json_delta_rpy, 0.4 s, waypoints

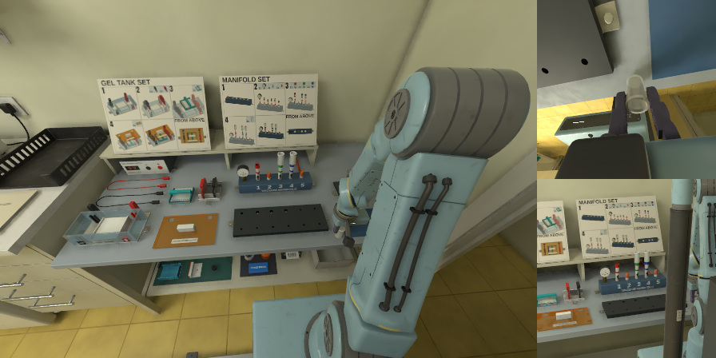R 358 -84 49, 0 0 -100, 1 -100 0, 26. Base. Head -4 44. Camera 22 179 636, 72 -5 -70, -7 -100 0

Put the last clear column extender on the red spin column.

{"arm": {"position": {"x": 19.3, "y": 20.5, "z": 35.0}, "grip": 0.00}, "base": {"forward": 0.0, "left": 0.1, "turn_left": 0.0}}
